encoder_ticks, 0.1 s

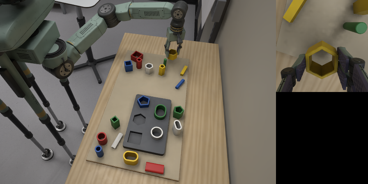R joints -63 107 84 70 76 100 62, 767 266 82, 1 -1 -100, -95 -31 0, 51. Torso joints 587. Base. Camera 724 -618 820, -10 61 -79, 98 17 0
1329,3261,3005,2848,2910,3191,2758,51,587,0,0,2048

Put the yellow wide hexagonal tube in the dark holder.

1342,3295,2985,2831,2888,3225,2751,41,587,0,0,2048
